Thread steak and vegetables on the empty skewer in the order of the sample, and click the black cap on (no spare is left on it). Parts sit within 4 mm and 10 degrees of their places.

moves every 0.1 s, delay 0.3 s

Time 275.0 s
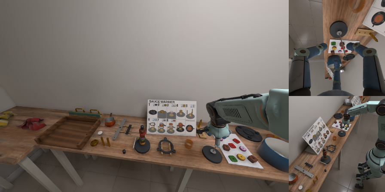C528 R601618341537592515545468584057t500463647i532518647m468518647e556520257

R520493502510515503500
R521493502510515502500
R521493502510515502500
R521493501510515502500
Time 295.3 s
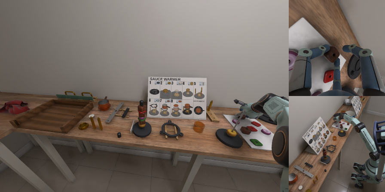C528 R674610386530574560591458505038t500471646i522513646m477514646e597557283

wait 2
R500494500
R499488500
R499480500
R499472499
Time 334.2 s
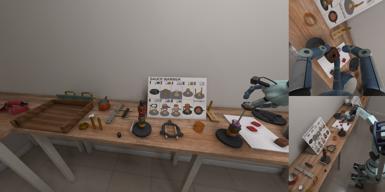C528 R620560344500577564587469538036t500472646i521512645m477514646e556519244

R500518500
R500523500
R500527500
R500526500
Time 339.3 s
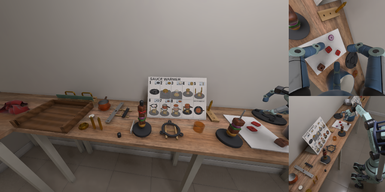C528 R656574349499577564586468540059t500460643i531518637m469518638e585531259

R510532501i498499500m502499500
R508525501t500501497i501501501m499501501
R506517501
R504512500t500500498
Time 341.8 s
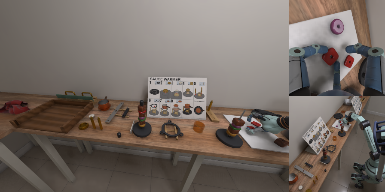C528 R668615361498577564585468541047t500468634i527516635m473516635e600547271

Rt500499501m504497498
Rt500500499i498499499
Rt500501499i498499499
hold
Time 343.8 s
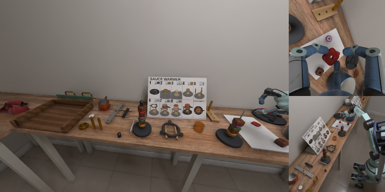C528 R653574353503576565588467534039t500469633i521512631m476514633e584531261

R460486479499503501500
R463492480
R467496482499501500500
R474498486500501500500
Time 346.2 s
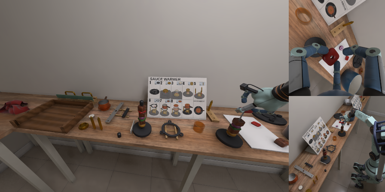C528 R621569346509578562590467527039t500469633i521512631m476514633e555518244

R500519500
R500515500
R500511500
R500507500
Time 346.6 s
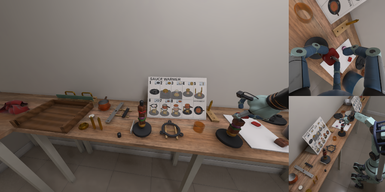C528 R621578346509578562590467527039t500469633i521512631m476514633e555518244

hold
Rt500501499
Rm501499500
R500499500t500499501i501501500m499501500
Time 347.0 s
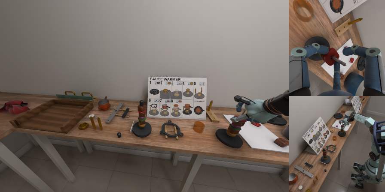C528 R621582346509578562590467527039t500469633i521512631m476514633e556519245

R500498500t500497504i503502500m497502500
R500498500t500496506i504502500m496502500
Rt500499501i506503503m495503502
Ri505503503
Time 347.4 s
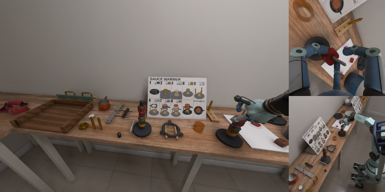C528 R621582346509578562590467527041t500468633i522512631m476515633e556519245

Ri504503503
Rt500500499m499500500
Ri502501501
Rt500493505i506503505m495503505
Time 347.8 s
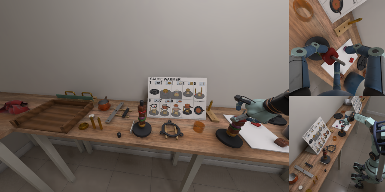C528 R621581346509578562590467527050t500466636i527516634m471517635e556519244

Rt500480511i519510512m482510512
Rt500463512i530517512m471517512
Rt500465507i534520506m467519506
Rt500473500i522513501m479512501
Rt500486498i513508498m487508498
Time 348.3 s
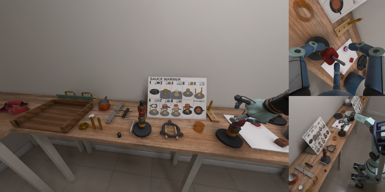C528 R621581346509578562590467527078t500453644i541523644m459524644e556519245

Ri505503499
Rm497502499
hold
R500499500t500506500i495497500m505497500
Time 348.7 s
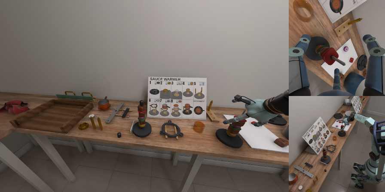C528 R621581346509578562590467527142t500419647i569540647m431540647e556519245

R500494500t500513500i490494500m511494500
R500487499t500512500i490494500m510494500
R500479499t500509500i491495500m509494500
R500472500t500506500i491495500m510494500
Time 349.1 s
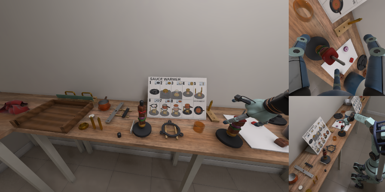C528 R621581346509578562590467527140t500422647i568539647m433539647e555519244

R501463500t500505500i491495500m510494500
R504457499t500505500i491495500m510494500
R518464495500502500500t500506500i491495500m510494500
R533475491500505500500t500508500i491495500m510494500
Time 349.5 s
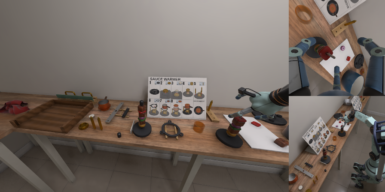C528 R621570346509578562591467527112t500434647i555532647m446531647e555518244

R538489489500510500500t500508500i490494500m510494500
R536500489500515500500t500509500i490494500m510494500
R531505490500518500500t500508500i490494500m510494500
R526507492501519500500t500508500i490494500m509495500
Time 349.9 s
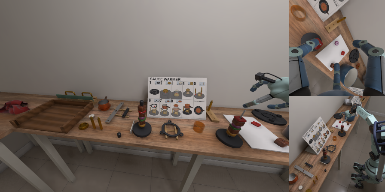C528 R630556343512578561592468523089t500443647i545526647m458524647e558519246

R523509493501519499500t500511500i495497500m505497500
R522510494500518499500t500512500i495497500m503498500
R521512494500518499500t500512500i496498500m502499500
R520515495500519500500t500502499i493496499m505497499
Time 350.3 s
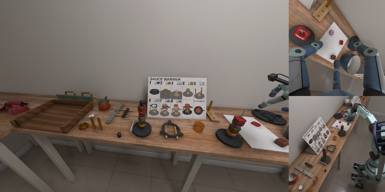C528 R644559339528578557595468497065t500453647i533519647m469518647e560520247

R517517495500519500500t500504500i498499500m501500500
R516518495500518499500
R514520496500518499500
R513522497500519500500t500501500i501501500
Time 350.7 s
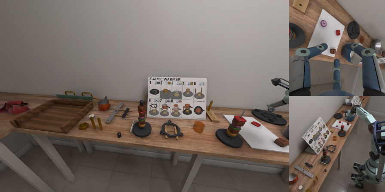C528 R654565336542578547590468471050t500464647i528516647m473516646e562520249

R511523497500519500500
R509524497500519499500
R509525498501518499500
R510527498501518499500
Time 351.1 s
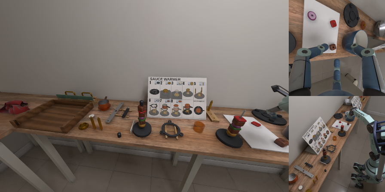C528 R660574334553578533579468447050t500467647i528516647m472516647e564522251

R511530498500515500500
R511531498500512500500
R510528497500507500500
R508523497500503500500
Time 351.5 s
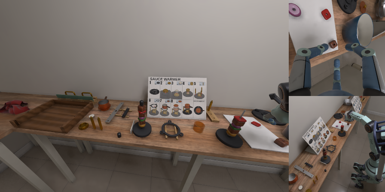C528 R664585332561577518562468428050t500467647i529517647m472516647e567524256

R506517497
R504511499
R502505499
hold
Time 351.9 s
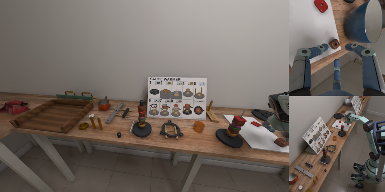C528 R669597331562577512555468423050t500467647i529517647m472516647e571527261

R500500500
hold
R501501501
R504502501
R509504501
R515507502
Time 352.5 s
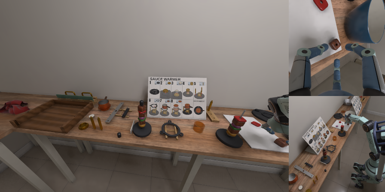C528 R669599331562577513555468423050t500467647i529517647m472516647e572528262

R520511502500499500500
R520513502
R517514502
R511514502
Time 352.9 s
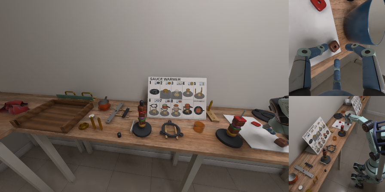C528 R673601331562577513555468423050t500467647i529517647m472516647e575530264

R505513501t500501500i499499500m501499500
R502510500t500504499i495497499m505497499
R500508500t500501500i499499500m501499500
Rt500504499i495497499m504497499
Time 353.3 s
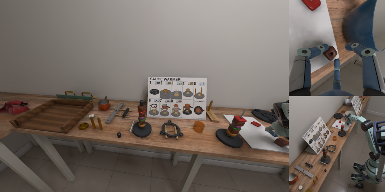C528 R680607332562577513556468423050t500467647i529517647m472516647e580533267

R500501500t500501500i501500500m499500500
Ri501500500
Rt500501500i498499500m502499500
Rt500503499i495497499m505498499
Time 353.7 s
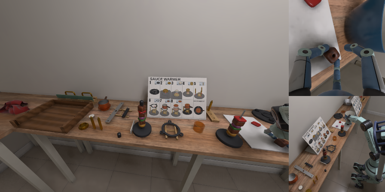C528 R681610332562577513556468423044t500469646i526515647m474515646e581534268

hold
Rt500503499m504498499
Ri498499499m503497499
hold
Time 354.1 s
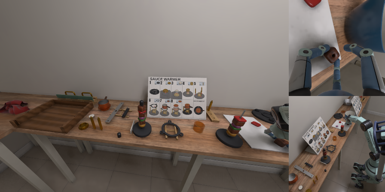C528 R681610332562577513556468423041t500470646i524514646m476514646e581534268

Rt500503500
Rm502496499
hold
hold
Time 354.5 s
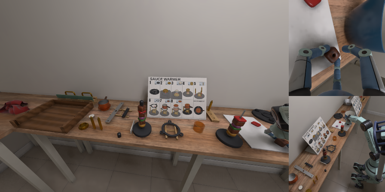C528 R681610332562577513556468423037t500471646i520512645m477514646e581534268

R500495500
R500488500
R499480500
R499473500
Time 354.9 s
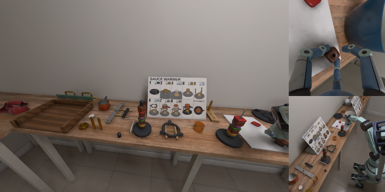C528 R681610332562577513556468423036t500471647i520512645m477514646e581534268

R496464499500498500500
R493458499500495500500
R488457500500490500500
R484461500500485500500
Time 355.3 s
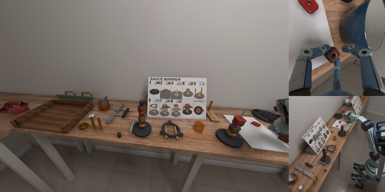C528 R680600332562577513556468423036t500471647i520512645m477514646e580533266

R482466499500483500500
R481472499500482500500
R481477500500482500500
R480478500500481501500
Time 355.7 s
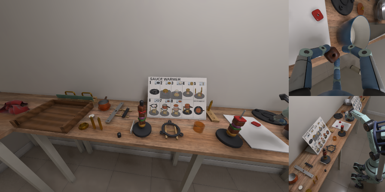C528 R675582332559577524568468435036t500471647i520512645m477514646e574527260

R478480499500481501500
R477482500500482500500
R475483500500481500500
R475484500500481501500
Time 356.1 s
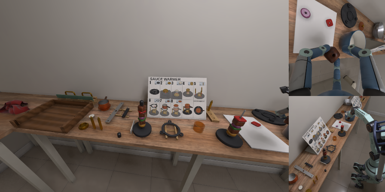C528 R666572333550577539584468456036t500471647i520512645m477514646e568523253

R474485500500481501500
R474487500499482500500t500504498m501496499
R473488500500482500500
R472489500500481501500
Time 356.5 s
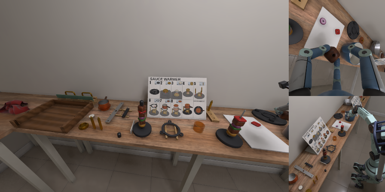C528 R654564333537577552593468481036t500471647i520512645m477514646e562520248

R470490500500482501500
R468492500500483501500
R465494500500485501500t500503500m504497499
R465497500499489500500
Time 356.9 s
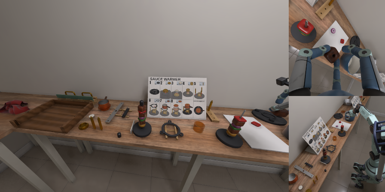C528 R642559333522577560594468507037t500472646i520512645m476513646e558519245

R469498501499493500500
R475500501
R482501500500499501500
R488500500
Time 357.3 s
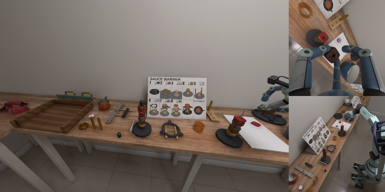C528 R626557334510577563591467525036t500472646i520512645m476514646e552518241

R495500500
hold
hold
R500500505
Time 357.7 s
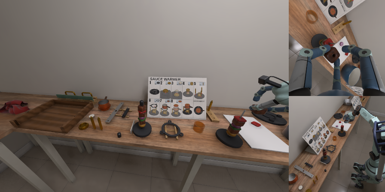C528 R619557334508577563591468527036t500472647i520512645m476514646e548517238

R501501510
R502502516499500499500
R503503519
R502505518
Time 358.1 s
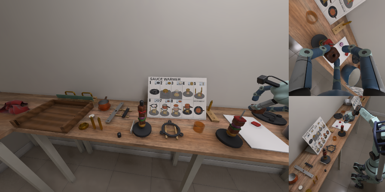C528 R619557335508577563591468527036t500472647i520512645m476514646e548517238

R502507514
R501508508500500500500
R501510504
R500512501
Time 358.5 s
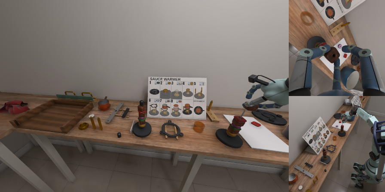C528 R620559343509578562591468527036t500472647i520512645m476514646e553518241

R500513500
R500516500
R500520500
R500519500
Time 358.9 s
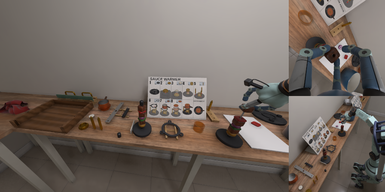C528 R620564344509578562591468527036t500472647i520512645m476514646e554518243

R500516500
R500512500
R500508499
hold
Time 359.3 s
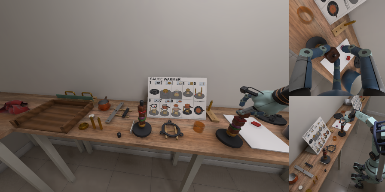C528 R620572345509578562591468527036t500472647i520512645m476514646e554518243

R500501500t500502499m502497499
R500500500t500501500m501499500
Rt500499500i501501500m499500500
Rt500498500i502501500m498501500
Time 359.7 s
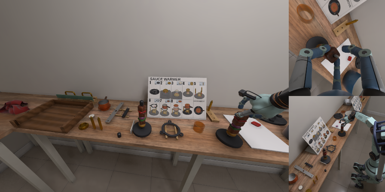C528 R620574344509578562591468527036t500472647i520512645m477514646e554518243

Rt500498500
hold
Rt500498500i502501500m498501500
R500499500i504502501
Ri504502501
R500499500i504502501
hold
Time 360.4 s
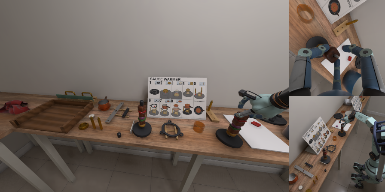C528 R620574344509578562591468527042t500469647i523513645m474515647e554518243

hold
R500494500
R500487500
R500478500
R498473500t500505500i497498501m504497500
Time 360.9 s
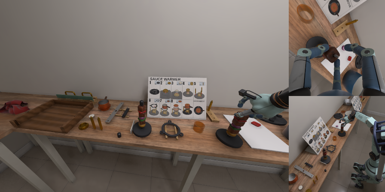C528 R620574344509578562591468527046t500468647i527515646m473516647e554518243

R487472499
R473475498t500505500i496498500m504497500
R460486498m502499499
R452499498500498500500t500504499i495497498m505497498
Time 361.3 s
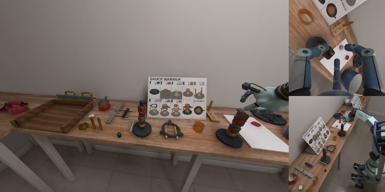C528 R620565344509578562591468527045t500469647i527515646m474516647e554518242

R450506497500497500500t500502499i497499499m503499499
R450510497500497500500t500503499i496498499m504498499
R449512497500495500500t500501500i499500500m500500501
R450512497499494501500t500499501i501501501m498501501
